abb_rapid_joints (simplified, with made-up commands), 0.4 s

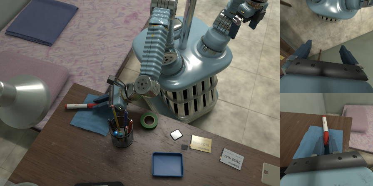R joints 109 -14 66 107 -66 66 -75, 250 -638 27, -40 -75 -53, -88 47 0, 19. L joints -66 19 -14 66 -8 111 50, 312 -27 176, 0 0 -100, 0 100 0, 94. Torso joints 233. Camera 754 -735 878, -47 26 -84, 50 87 0
T_ROB_R: MoveAbsJ [109.3,-14.0,65.8,107.0,-66.4,66.3,-74.6], v10, fine, tool0;
T_ROB_R: g_MoveTo 19.3;
T_ROB_L: MoveAbsJ [-66.5,19.0,-14.5,66.0,-8.0,111.3,50.2], v10, fine, tool0;
T_ROB_L: g_MoveTo 94.0;
Set_torso [233.4];

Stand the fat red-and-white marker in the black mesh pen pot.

T_ROB_R: MoveAbsJ [108.2,-14.7,64.9,105.8,-65.1,67.0,-76.2], v30, fine, tool0;
T_ROB_R: g_MoveTo 17.6;
